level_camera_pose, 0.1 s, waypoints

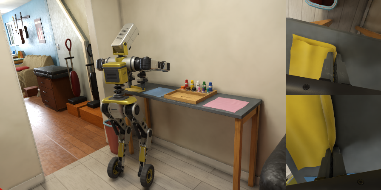R -49 584 2142, -3 100 -3, 72 5 70, 3. L -193 584 2281, -4 100 -3, 72 5 69, 4. Base. Camera 598, -3 29 96, 100 9 0
R488646785497600497572505570003 L452646820496600497572505569004 B500500500

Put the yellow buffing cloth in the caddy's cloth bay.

R487643785496600497572505570000 L451643819496600496572505569006
